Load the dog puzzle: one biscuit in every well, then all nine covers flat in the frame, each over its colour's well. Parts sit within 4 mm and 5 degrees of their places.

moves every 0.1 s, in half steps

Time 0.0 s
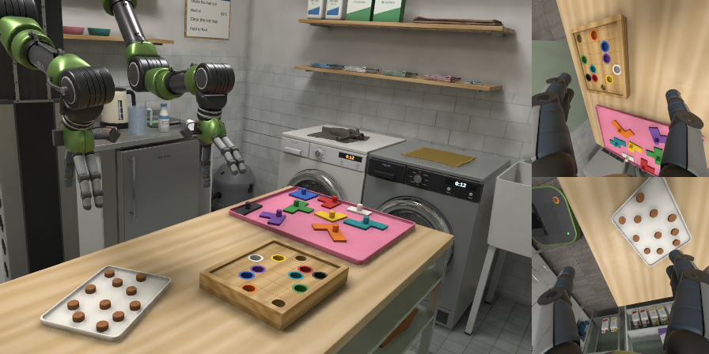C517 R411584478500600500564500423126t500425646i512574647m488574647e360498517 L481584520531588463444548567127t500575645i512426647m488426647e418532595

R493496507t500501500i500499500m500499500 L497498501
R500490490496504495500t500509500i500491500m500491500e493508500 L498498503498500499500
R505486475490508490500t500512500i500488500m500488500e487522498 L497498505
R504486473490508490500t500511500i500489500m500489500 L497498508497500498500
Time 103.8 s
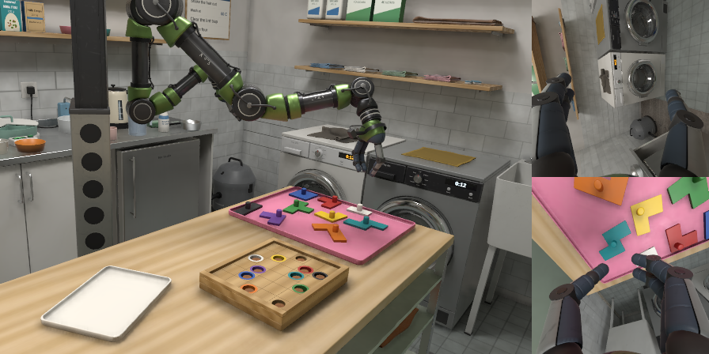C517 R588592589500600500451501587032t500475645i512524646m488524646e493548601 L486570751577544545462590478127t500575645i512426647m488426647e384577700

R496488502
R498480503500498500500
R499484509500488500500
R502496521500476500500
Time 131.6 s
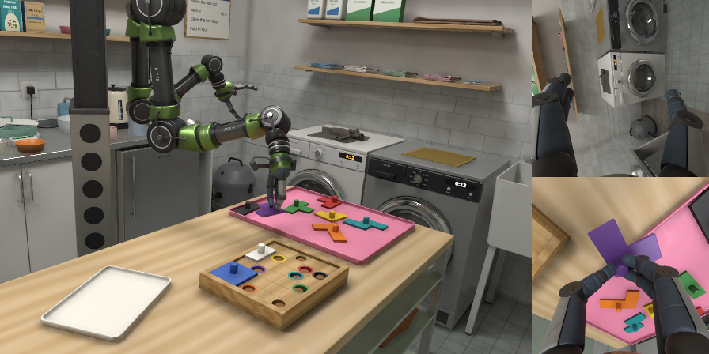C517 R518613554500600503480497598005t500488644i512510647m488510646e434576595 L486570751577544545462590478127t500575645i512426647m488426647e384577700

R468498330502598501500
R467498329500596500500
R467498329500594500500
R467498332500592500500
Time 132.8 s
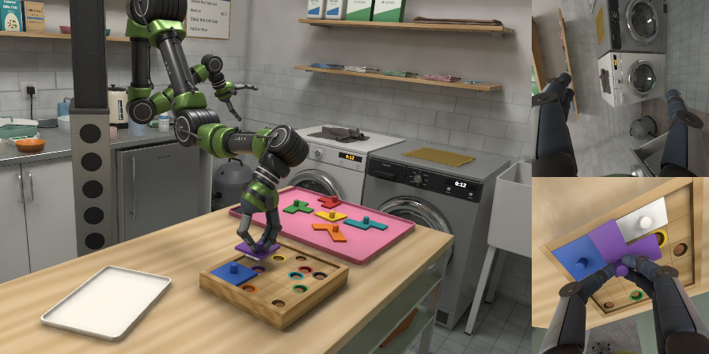C517 R507615490505600504584494554006t500488645i512510647m488510646e460562561 L486570751577544545462590478127t500575645i512426647m488426647e384577700

R496530488498506499500
R497524498
R497514501
hold
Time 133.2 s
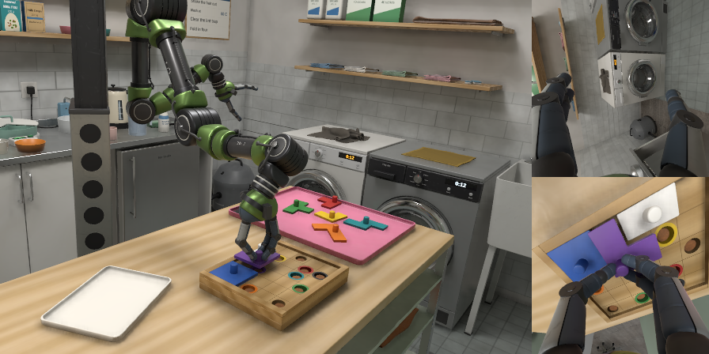C517 R507619489506600503585494552006t500488645i512510647m488510646e460562560 L486570751577544545462590478127t500575645i512426647m488426647e384577700

R497502501
hold
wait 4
R498496503
hold
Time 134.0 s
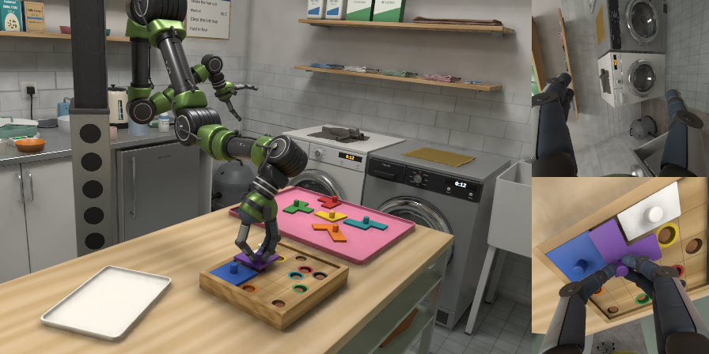C517 R507619489506600503585494552006t500488645i512510647m488510646e460562560 L486570751577544545462590478127t500575645i512426647m488426647e384577700

hold
hold
R498500503502502501500
R498504503
R499510502
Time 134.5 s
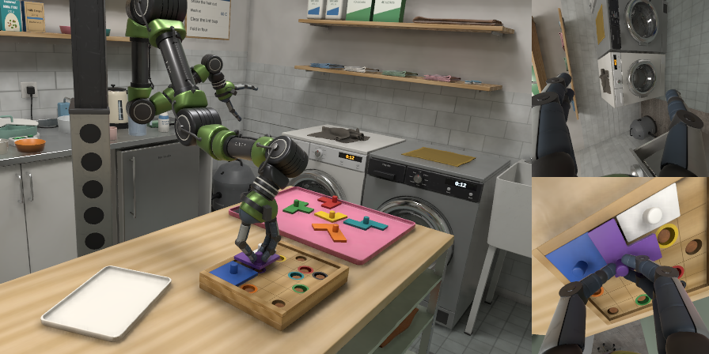C517 R507620489505600503586494551006t500488645i512510647m488510646e460562560 L486570751577544545462590478127t500575645i512426647m488426647e384577700

R499514502502502501500
R499514502t500519491i500482491m500483492
R498510503
R495506504
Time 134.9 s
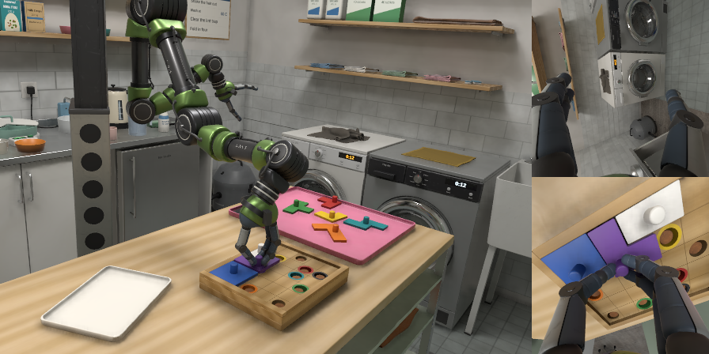C517 R507622489505600504586494550006t500487645i512510647m488510646e461561559 L486570751577544545462590478127t500575645i512426647m488426647e384577700

R494504505
hold
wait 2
R496498502500498500500t500510496i500490496m500491496
Rt500501500i500499500m500499500
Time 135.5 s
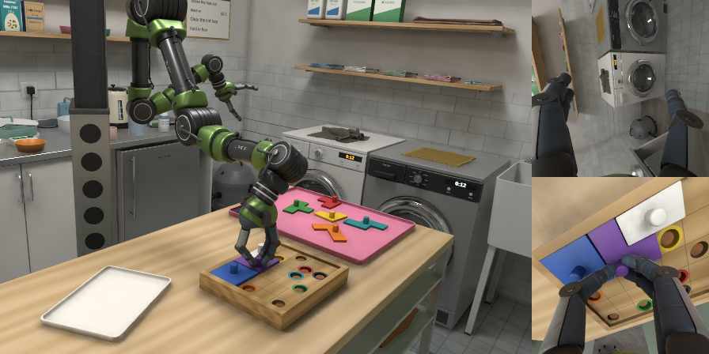C517 R507623490505600504586494551006t500487645i512510647m488511646e460561560 L486570751577544545462590478127t500575645i512426647m488426647e384577700

Rt500499500i500501500m500501500
Rt500497500i500502500m500502500
Rt500497499i500503499m500503499
R498496503t500492500i500510499m500509499
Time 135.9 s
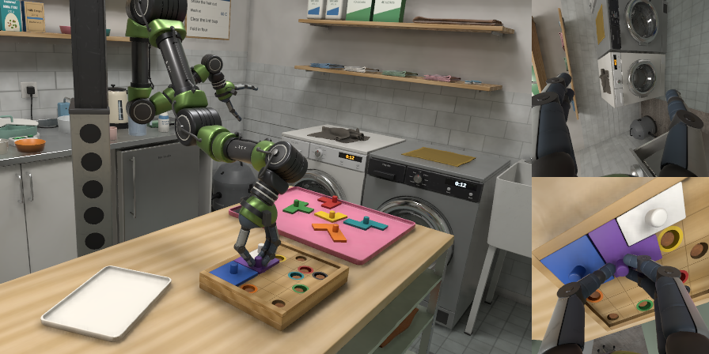C517 R507623490505600504586494551012t500484645i512513647m488514647e460562560 L486570751577544545462590478127t500575645i512426647m488426647e384577700

R498486503t500490500i500514499m500513499
R498474503t500493501i500510500m500511500
R501460506t500496501m500505501
R507454512500498500500
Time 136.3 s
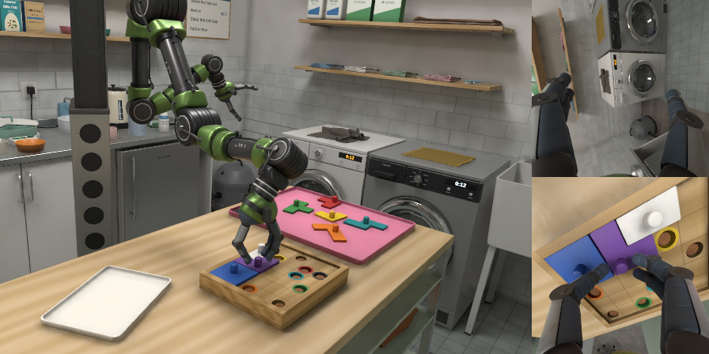C517 R507620490505600504586494551032t500475645i512525646m488525646e460562560 L486570751577544545462590478127t500575645i512426647m488426647e384577700

R525462534499492502500t500499500
R546476561499486502500m500499500
R573488596499480502500
R592494624497474501500
